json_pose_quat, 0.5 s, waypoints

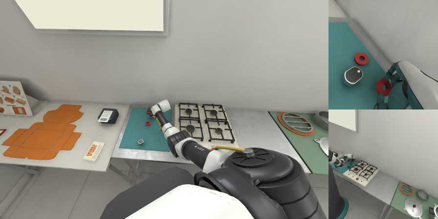R 620 -261 26, 0 0 -100, 98 -18 0, 21, tips 17 22 106, 17 72 108, 6 44 64, -10 41 57, -21 41 52. Base. Head -26 49. Camera 63 -37 760, 59 -29 -75, -44 -90 0
{"arm": {"position": [0.620, -0.261, 0.026], "rotation": [0.001, 0.768, 0.640, -0.001], "gripper": 0.021, "thumb": [0.017, 0.022, 0.106], "index": [0.017, 0.072, 0.108], "middle": [0.006, 0.044, 0.064], "ring": [-0.010, 0.041, 0.057], "little": [-0.021, 0.041, 0.052]}, "base": [0.000, 0.000, 0.000], "head": [-0.451, 0.851]}

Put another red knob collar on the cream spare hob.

{"arm": {"position": [0.537, -0.268, 0.078], "rotation": [0.003, 0.635, 0.773, 0.000], "gripper": 0.006, "thumb": [0.017, 0.029, 0.104], "index": [0.018, 0.064, 0.105], "middle": [0.006, 0.045, 0.063], "ring": [-0.010, 0.043, 0.056], "little": [-0.022, 0.042, 0.050]}}
